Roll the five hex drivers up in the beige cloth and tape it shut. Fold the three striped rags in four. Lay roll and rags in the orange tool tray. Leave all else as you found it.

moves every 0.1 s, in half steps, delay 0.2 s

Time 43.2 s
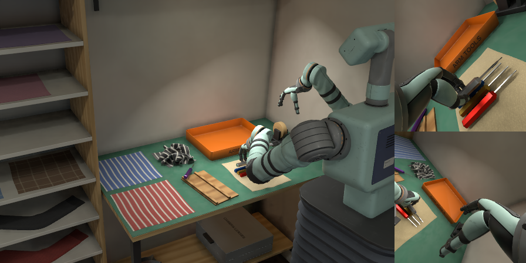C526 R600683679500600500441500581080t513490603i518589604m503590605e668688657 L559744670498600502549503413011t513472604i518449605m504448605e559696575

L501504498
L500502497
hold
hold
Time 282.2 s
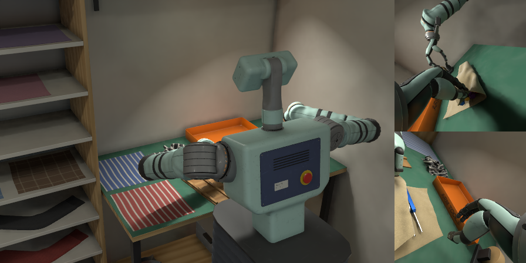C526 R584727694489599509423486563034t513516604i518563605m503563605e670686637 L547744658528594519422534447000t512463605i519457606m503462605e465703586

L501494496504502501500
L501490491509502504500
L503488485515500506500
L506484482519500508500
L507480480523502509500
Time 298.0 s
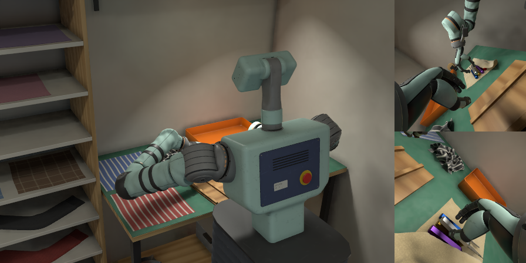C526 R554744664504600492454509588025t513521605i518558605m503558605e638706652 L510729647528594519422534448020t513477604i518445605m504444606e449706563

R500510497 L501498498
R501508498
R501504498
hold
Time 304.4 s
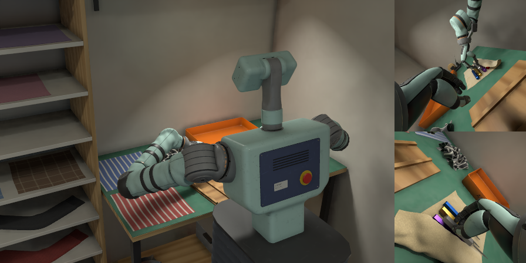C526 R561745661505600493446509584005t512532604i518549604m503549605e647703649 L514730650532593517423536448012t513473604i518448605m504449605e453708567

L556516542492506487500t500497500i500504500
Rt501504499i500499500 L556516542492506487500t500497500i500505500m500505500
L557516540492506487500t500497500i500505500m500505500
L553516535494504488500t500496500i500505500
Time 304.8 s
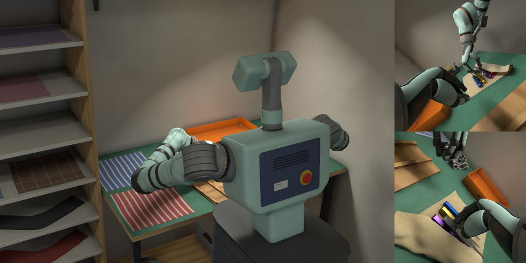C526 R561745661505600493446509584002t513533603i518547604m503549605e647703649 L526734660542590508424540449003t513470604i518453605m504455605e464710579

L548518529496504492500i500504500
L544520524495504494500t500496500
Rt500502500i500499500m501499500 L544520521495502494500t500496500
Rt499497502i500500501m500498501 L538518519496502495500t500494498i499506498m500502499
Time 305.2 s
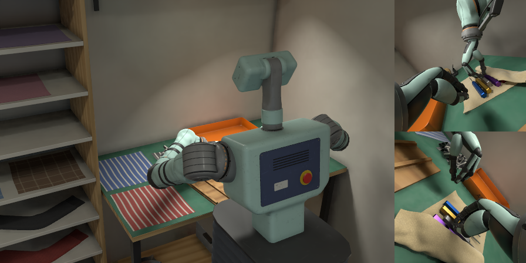C526 R561745661505600493446509584000t513536602i518547604m503548604e647703649 L536738667548587502425543450000t513467604i518457606m504458605e473711586

Rt499499502i500498501m500497501 L520508509t501485494i499511495m500505497
Rt500500502i500497501m500496501 Lt501492497i499506498m500502499
Rt500503500i500496500m500495500 Lt501497499i500503499
Rt501505499i500497499m500498499 L500496497500500500500
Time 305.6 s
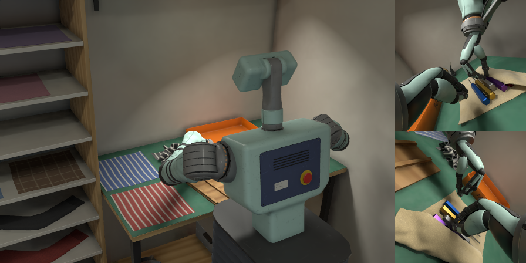C526 R561745661505600493446509584000t513534605i518546606m503545606e647703649 L543742670551586499425544450000t512464604i518459605m503460604e482711591

R499494502t500502499i500499499m500501499 L497494493502500501500t500501500i500501500m500498501
R498492506502500501500t500494500i500507500m500509500 L492490487503496502500t500510501i501489502m500492501
R495486511t500485500i500514500m500514500 L480486476507492505500t500520500i501478501m499475502
R492480519503498502500t500482500i500516500m500516500 L471480465509488509500t501522500i500476500m500475500
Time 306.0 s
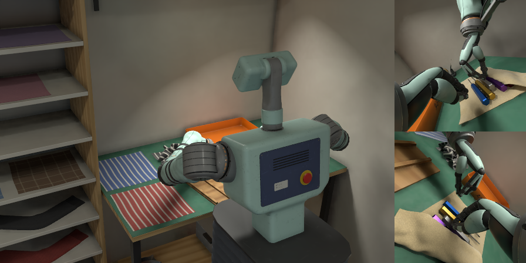C526 R561745661504600493446508584000t513536604i518545605m503544605e647703649 L542741670550586500425544450000t512466604i518458606m503458605e482711591

R488476524506498502500i500511500m500511500 L468476458509486509500
R489476526506498502500 L474478454510484510500i499491498
R490480527505498503500 L486486451510482510500t500503500
R492484526505498503500 L503496443510482510500
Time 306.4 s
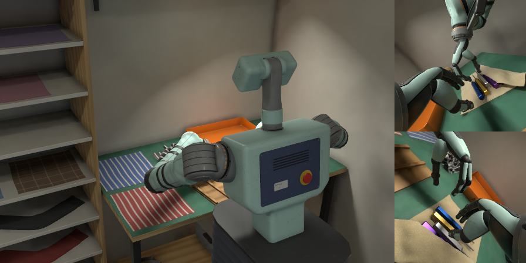C526 R559741667503600496445505583030t513518604i518561605m503561605e646701651 L536737661543589513428542445043t513488605i518434606m503433605e468713579

R492488521 L519502442510480507500
R492490519503500502500 L530506440510478507500
R493490517503500502500 L534508445509478509500
R495492514503500502500 L534510455505480506500
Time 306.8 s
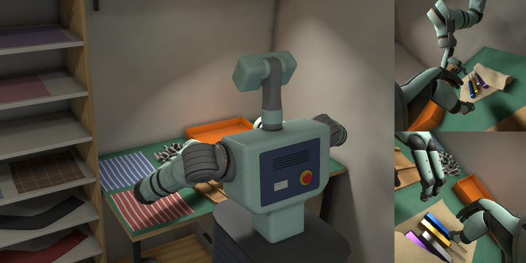C526 R557738673501600498444502583032t513517604i518561605m503561605e645700652 L539738649534590526435542437045t513489605i518432605m503432605e464719567

R497494508 L535512468505484503500
R499496502 L535514478503488502500
R498498499 L533516484500490503500
L528516488500492500500
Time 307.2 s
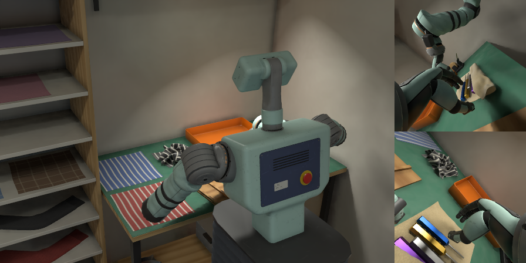C526 R556738675500600500444500583032t513517604i518561605m503561605e644699653 L546741642527590533442543430045t513489605i518432605m503432605e473730559

L519516491500494500500
L509516494
L502512497
L501508498
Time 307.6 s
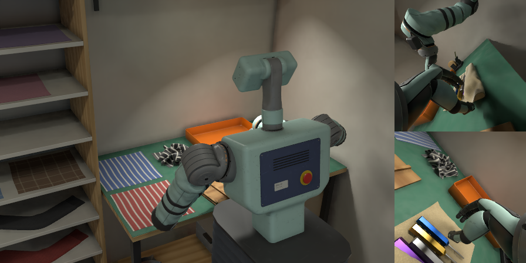C526 R556738675500600500444500583032t513517604i518561605m503561605e644699653 L550745641525591534445542428045t513489605i518432605m503432605e480734556

hold
hold
L498498499
hold
hold
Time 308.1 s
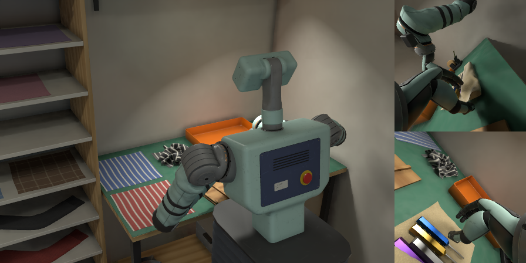C526 R556738675500600500444500583032t513517604i518561605m503561605e644699653 L551747641525591534445542428045t513489605i518432605m503432605e480734556

hold
L501498498
hold
L504500501
L508500503
L508500506
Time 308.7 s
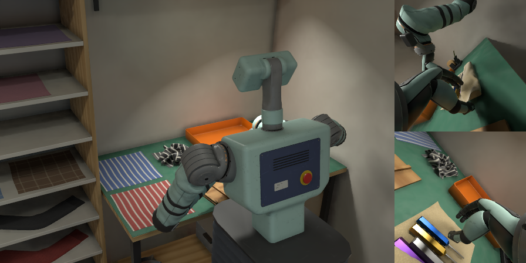C526 R556738675500600500444500583032t513517604i518561605m503561605e644699653 L551747641525591534445542428045t513489605i518432605m503432605e480734556

L510498507
L510494507
L510494507
L507492507
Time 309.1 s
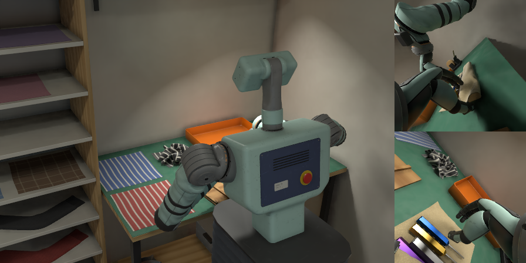C526 R556738675500600500444500583032t513517604i518561605m503561605e644699653 L553747643525591534445542428045t513489605i518432605m503432605e482734558

L505488506
L505486503
L505488503
L503490502
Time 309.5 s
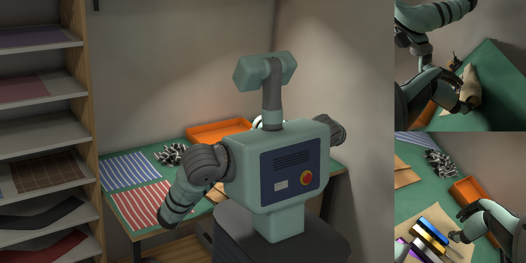C526 R556738675500600500444500583032t513517604i518561605m503561605e644699653 L554746645525591534445542428045t513489605i518432605m503432605e484734561

L502492501
L500494500
hold
hold
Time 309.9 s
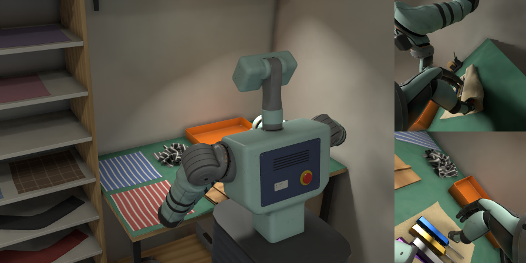C526 R556738675500600500444500583032t513517604i518561605m503561605e644699653 L555745646525591534445542428045t513489605i518432605m503432605e484734562

L498498496t500496500i500503500m500503500
L496498495t500494500i500505500m500505500
L497498493497500500500i500505500m500505500
L497498493t500495500i500505500m500505500
L496496495499500502500t500496500i500505500m500505500
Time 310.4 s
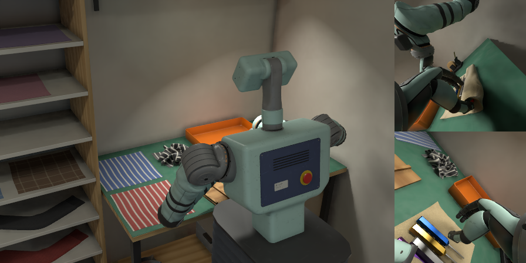C526 R556738675500600500444500583032t513517604i518561605m503561605e644699653 L555745646525591533445542428038t513486605i518435605m503435605e484734561

L496498495t500496500i500505500m500505500
L496498495499500502500t500495500i500505500m500505500
L496498495t500495500i500505500m500505500
L497498493497500500500t500495500i500505500m500505500
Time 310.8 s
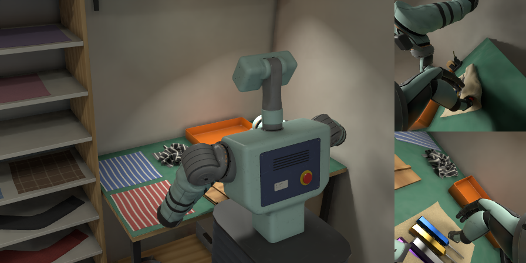C526 R556738675500600500444500583032t513517604i518561605m503561605e644699653 L554745645524592532445540427027t513481605i518441605m503441605e483734561

L497498493t500495500i500505500m500505500
L496498495499500502500t500495500i500505500m500505500
L496498495t499495500i500505500m500505500
L496498495499500502500t499494500i500505500m500505500
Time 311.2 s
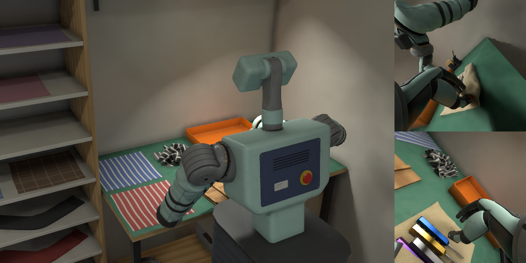C526 R556738675500600500444500583032t513517604i518561605m503561605e644699653 L554745644524592531445539426015t513475605i518447605m503448605e483733561

L496498492t500494500i500505500m500506500
Lt500494500i500506500m500506500
L496498495499500502500t500494500i500506500m500506500
L496498495t500494500i500506499m500506500
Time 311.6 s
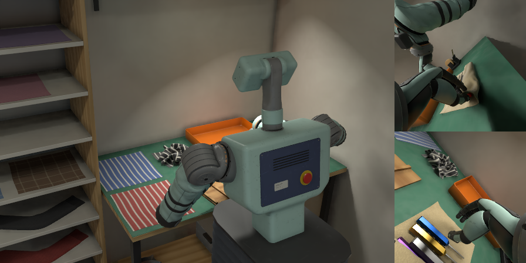C526 R556738675500600500444500583032t513517604i518561605m503561605e644699653 L553745643523593530444538426002t513469605i518453606m503454606e482733561

L496498495497500500500t500493499i500506498m500506499
Lt501491497i499506498m500503498
Lt502480492i498513495m501507496
Lt503471486i497519491m501510494
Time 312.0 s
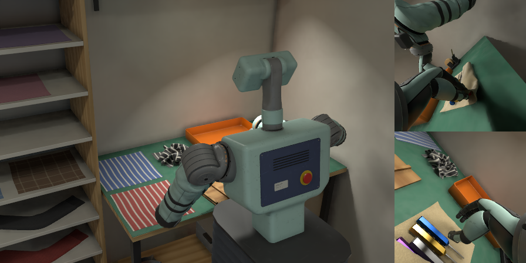C526 R556738675500600500444500583032t513517604i518561605m503561605e644699653 L552746643522593528444536425000t513467606i519457606m503459606e482733561

Lt504469485i497520490
hold
hold
L500494493503502500500m498510494
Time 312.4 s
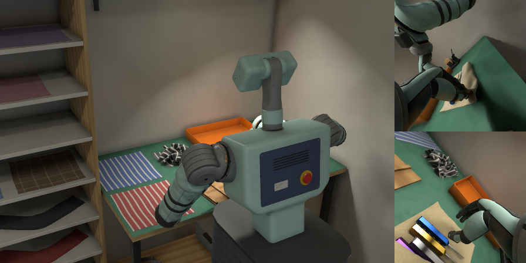C526 R556738675500600500444500583032t513517604i518561605m503561605e644699653 L552746643522593528444536425000t513466606i519458606m506459606e482733561

L501490491506504499500
L504484488509508501500
L504478483512510501500t503469485
L506476482513512499500
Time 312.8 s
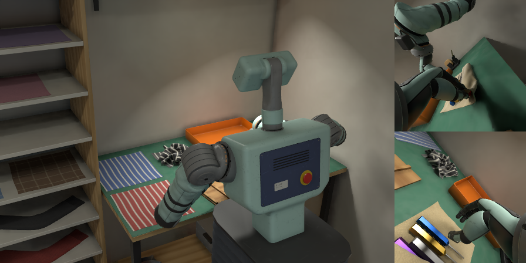C526 R556738675500600500444500583032t513517604i518561605m503561605e644699653 L552745642523593530442538428000t513466606i519458606m504460606e481733560

L507478480514514498500
L511480478515514496500
L510486475515514496500
L511492474516514494500
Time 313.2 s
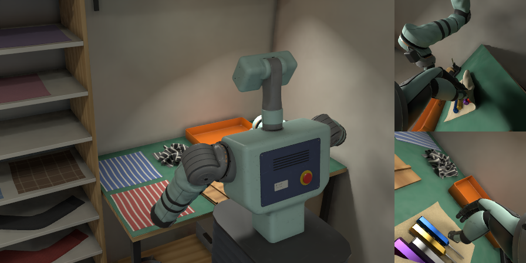C526 R556738675500600500444500583032t513517604i518561605m503561605e644699653 L554740638526589538436545438000t513465606i519458606m503460605e477732558

L513494475516516494500
L512500476513516492500
L512508476509516491500
L512512479504516491500
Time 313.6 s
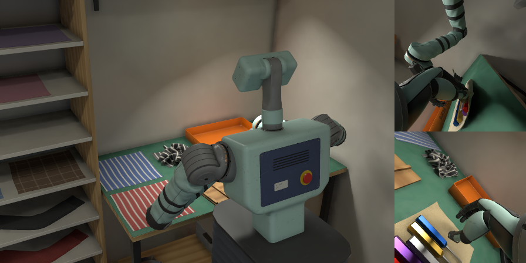C526 R556738675500600500444500583032t513517604i518561605m503561605e644699653 L557739633534583544432554451000t513465606i519458606m503460605e473731555

L511514481504514491500
L511516481503514490500
L510516483501514491500
L505512486502510494500
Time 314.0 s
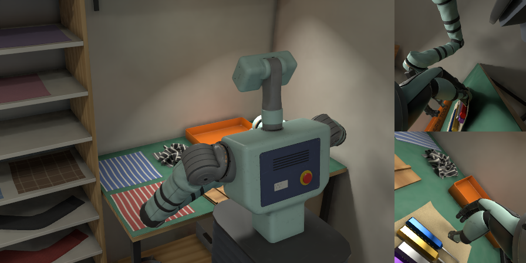C526 R556738675500600500444500583032t513517604i518561605m503561605e644699653 L560742629545578543431561461000t513465606i519458606m503461605e468728556

L504506491501506496500
hold
hold
hold
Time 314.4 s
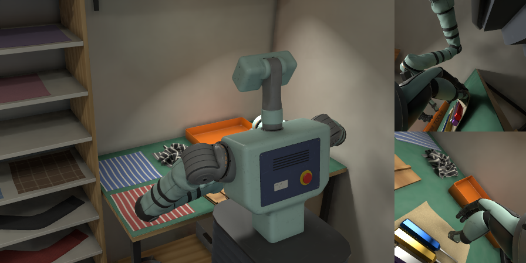C526 R556738675500600500444500583032t513517604i518561605m503561605e644699653 L562745627551576541431564466000t513465606i519458606m503461605e465725559

L501498496500502500500
L500500493500504500500
L502504494499508502500
L503506492498510503500
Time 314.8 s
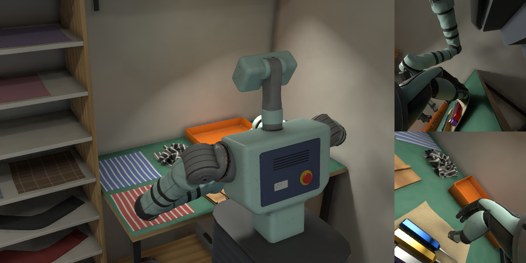C526 R556738675500600500444500583032t513517604i518561605m503561605e644699653 L562745627551576540431564467000t513465606i519458606m503461605e464724560

L503506492498510503500
L503508492500510503500
L502506494500508503500
L499502494499506502500
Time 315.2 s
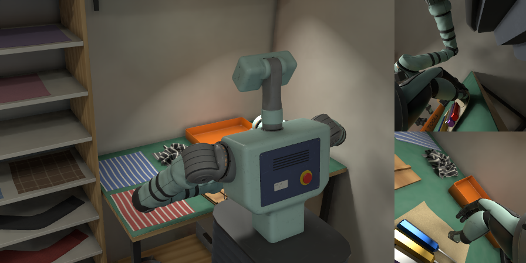C526 R556738675500600500444500583032t513517604i518561605m503561605e644699653 L563747626552577536428563470000t513465606i519457606m503461605e462719565

L499498494
hold
hold
hold
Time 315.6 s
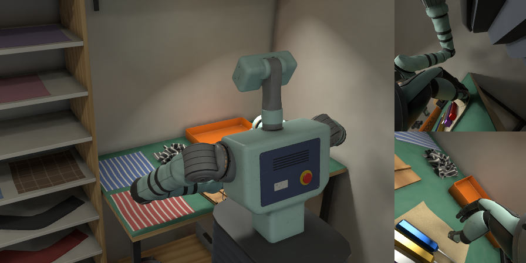C526 R556738675500600500444500583032t513517604i518561605m503561605e644699653 L563748626553578534426562473000t513465605i519458606m503461605e461715569

Lt502477490i498514494m501504497
Lt501497497i499498499m500491500
Lt500514499i500486500m500479502
Lt501516499i502483500m500483501
Lt500518499i501484499m500487499
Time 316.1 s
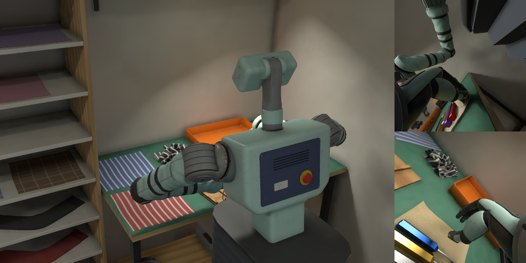C526 R556738675500600500444500583032t513517604i518561605m503561605e644699653 L563748625553578534426562473001t512467604i517453606m503452605e460715569

Lt500509500i500492500m500495499
Li500498500
hold
hold
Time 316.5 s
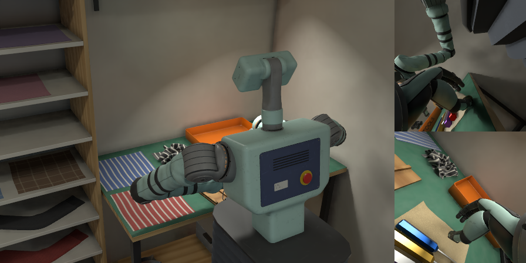C526 R556738675500600500444500583032t513517604i518561605m503561605e644699653 L563748625553578534426562473031t513482604i518439605m504440605e460715569

Lt500499500
L501496496499502502500
L500496493
L498494489499504502500
L496492485500506503500
L496490482499508504500
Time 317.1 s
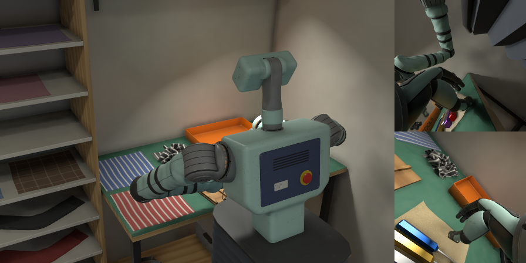C526 R556738675500600500444500583032t513517604i518561605m503561605e644699653 L563748625553578533425561474030t513482604i518439606m504439605e460714569

L493488483497508505500
L484482484495504507500
L478474482494502505500e477474498
L472470485493502507500e473464500
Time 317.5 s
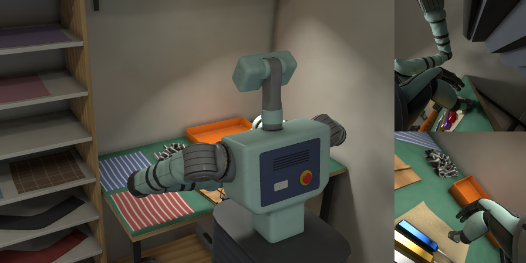C526 R556738675500600500444500583032t513517604i518561605m503561605e644699653 L561746621551581529422558477030t513482604i518439606m504439605e456708572

L468468487491502509500e472454502
L463468491491500509500
L455468498493498507500
L448470507493494507500
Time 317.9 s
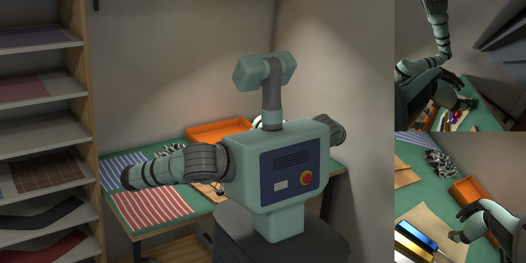C526 R556738675500600500444500583032t513517604i518561605m503561605e644699653 L554740619547585524418552474030t513482604i518439606m504439605e450700570

L441470517493492507500
L435472523491492509500
L434472524491490509500e476424495
L438472525493490507500e479456481
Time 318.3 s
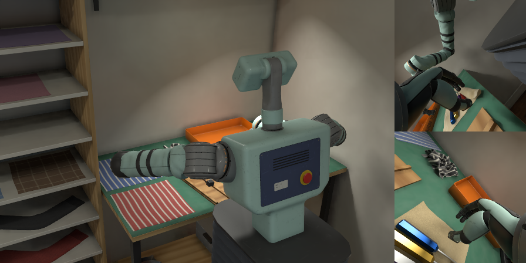C526 R556738675500600500444500583032t513517604i518561605m503561605e644699653 L541734621541589521417546468030t513482604i518439606m504439605e443682571

L441474522493490507500
L452480515494492505500
L469486510495496504500
L485492504
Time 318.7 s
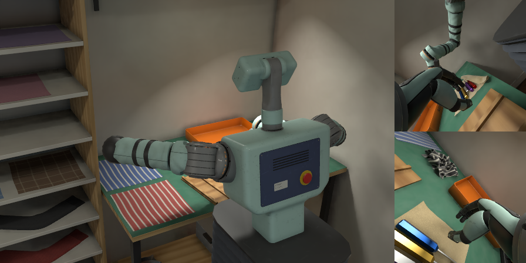C526 R556738675500600500444500583032t513517604i518561605m503561605e644699653 L527729627534592518418539459030t513482604i518439606m504439605e439674566

hold
hold
L501498498
hold
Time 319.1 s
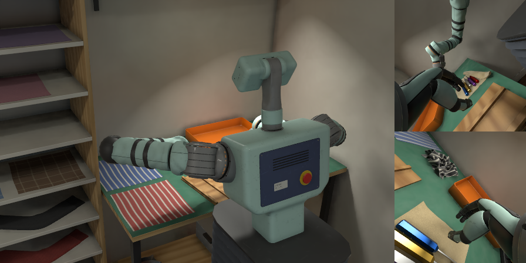C526 R556738675500600500444500583032t513517604i518561605m503561605e644699653 L524728628533593517418537457030t513482604i518439606m504439605e438674565

Rt500505500i500495500m500496500
Rm500495500
Rt500505500i500495500
Rt500504500i500495500m500495500
Rt500504500i500495500m500495500
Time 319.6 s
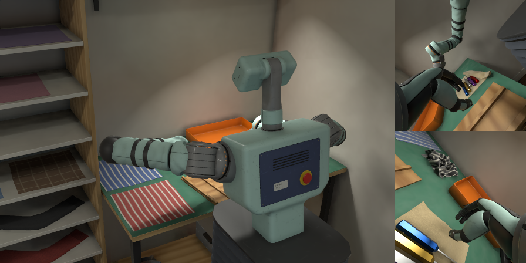C526 R556738675500600500444500583023t513522604i518557605m503557605e644699653 L524728628533593517418537457030t513482604i518439606m504439605e438674565

Rt500504500i500495500m500495500
Rt500504500i500494500m500495500
Rt500504500i500494500m500495500
Rt500504500i500494500m500495500
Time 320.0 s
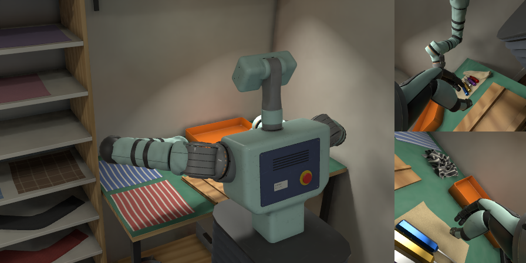C526 R556738675500600500444500583012t513526604i518551606m503551605e644699653 L524728628533593517418537457030t513482604i518439606m504439605e438674565

Rt500504500i500494500m500495500
Rt500504500i500495500m500495500
Rt500504500i500496499m500495500
R504496498t500505500
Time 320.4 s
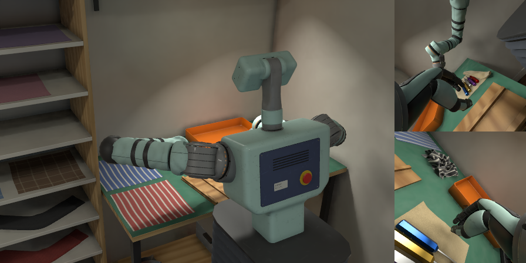C526 R556738675500600500444500583002t513530604i518545606m503546605e644699653 L524728628533593517418537457030t513482604i518439606m504439605e438674565

R512498496498498499500t500505500
R525502493495498497500t500503499i500499500
R540504489490498493500t500505498i500499499m500499499
R551508487489498492500
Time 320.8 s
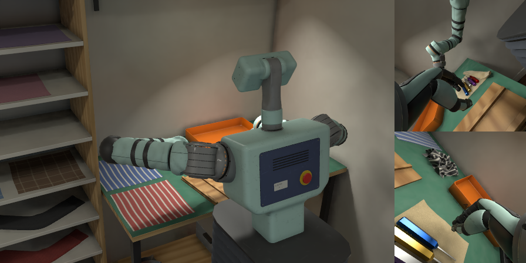C526 R559738674501600498443502582000t512533605i518541605m503542605e647698652 L524728628533593517418537457030t513482604i518439606m504439605e438674565

R554510487487498491500t501505499i499497499m500499500
R552510485488496489500t501504499m500499500
R546510486488496489500
R538512488489500492500i500496499
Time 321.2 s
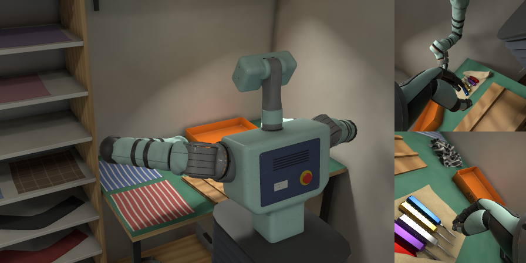C526 R570741671508599489442514580000t512535604i517543606m503541605e655692649 L524728628533593517418537457030t513482604i518439606m504439605e438674565

R528514488490500493500
R519516487492500494500
R515516489493500495500
R513514489495500497500
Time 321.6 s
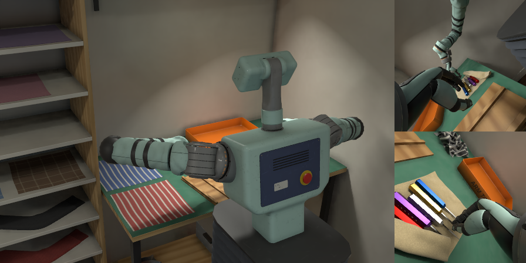C526 R577745669513597482442523579000t512534605i518541605m503541605e659689647 L524728628533593517418537457030t513482604i518439606m504439605e438674565

R508512489
R508508489
R512502484t501510496i499491496m501497498
R515500479t502517493i498486493m501494497
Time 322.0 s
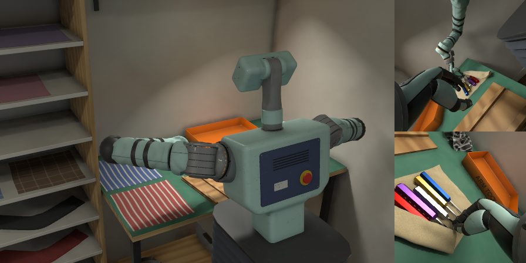C526 R579748667515597479443525578000t512534605i518541605m503541605e660690646 L524728628533593517418537457030t513482604i518439606m504439605e438674565

R515498476t503520491i498484492m501493497
R516498474m500494497
R517498476
R516500477i498486493
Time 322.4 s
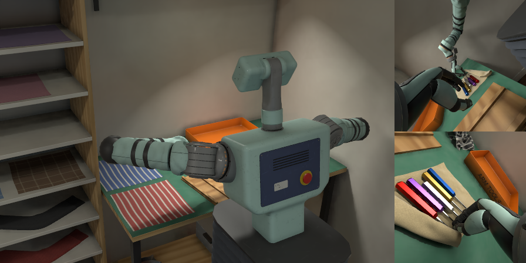C526 R583748662515597480443525578000t511536604i518539604m504540605e663688644 L524728628533593517418537457030t513482604i518439606m504439605e438674565

R513502478
R513506478
R516504477t503507497i499497498m501499499
R516502477t502501499i500502500m500501500
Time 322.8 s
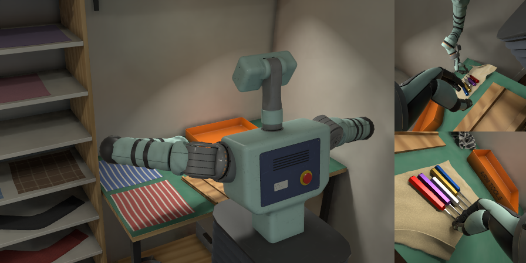C526 R586750657515597480443525578000t510537603i518538604m503540605e666686641 L524728628533593517418537457030t513482604i518439606m504439605e438674565

R517500476t502501499
R517498476i501499500
R515496476
R513498478
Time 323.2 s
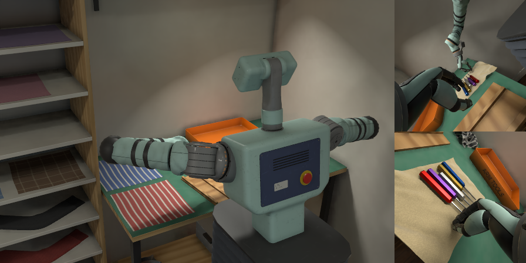C526 R590750652515597480443525578000t511535603i518542605m503541605e670684638 L524728628533593517418537457030t513482604i518439606m504439605e438674565

R512498484
R507498490i499498499m501499500
R502496494
hold
